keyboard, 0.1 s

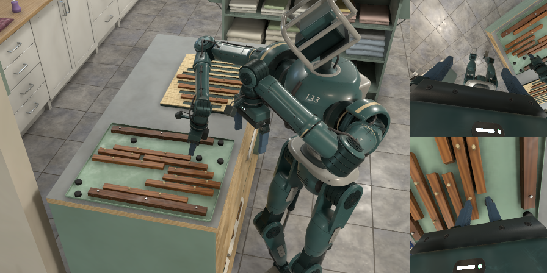R -66 1222 1426, -20 98 4, 20 0 98, 32. L 115 850 1043, 0 100 0, -50 0 87, 110. Base. Camera 1297, -1 63 78, 100 1 0

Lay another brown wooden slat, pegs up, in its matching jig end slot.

R> a3 f2 s19
